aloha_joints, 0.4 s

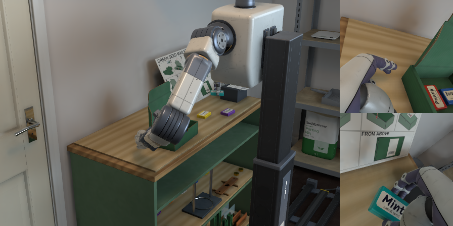R joints -13 37 7 106 4 -76 64, 419 -504 93, 0 -1 -100, 54 -84 1, 43, tips 15 17 124, 23 75 125, 6 74 126, -10 41 57, -22 41 51. L joints -14 56 -39 109 -11 3 115, 353 157 87, 3 -85 -53, -100 -7 5, 96, tips 15 12 123, 23 -106 124, 6 -107 125, -10 -40 66, -22 -39 60. Torso joints 889. Base. Camera -677 1542 903, 53 -76 -38, -82 -57 0
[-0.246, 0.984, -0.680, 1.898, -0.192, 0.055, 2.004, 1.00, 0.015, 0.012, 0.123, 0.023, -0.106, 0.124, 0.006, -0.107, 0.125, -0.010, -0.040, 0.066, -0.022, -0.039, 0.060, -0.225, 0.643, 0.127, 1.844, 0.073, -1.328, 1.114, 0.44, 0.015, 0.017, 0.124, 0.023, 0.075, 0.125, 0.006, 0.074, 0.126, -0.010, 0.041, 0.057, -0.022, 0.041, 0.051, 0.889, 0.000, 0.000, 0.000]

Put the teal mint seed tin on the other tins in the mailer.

[-0.245, 0.985, -0.681, 1.901, -0.192, 0.053, 2.004, 1.00, 0.015, 0.013, 0.123, 0.024, -0.106, 0.124, 0.006, -0.107, 0.125, -0.010, -0.040, 0.067, -0.022, -0.039, 0.060, -0.280, 0.635, 0.030, 2.089, 0.056, -1.409, 1.070, 0.29, 0.016, 0.039, 0.119, 0.022, 0.063, 0.123, 0.005, 0.063, 0.122, -0.011, 0.042, 0.057, -0.021, 0.042, 0.051, 0.888, 0.000, 0.000, 0.000]
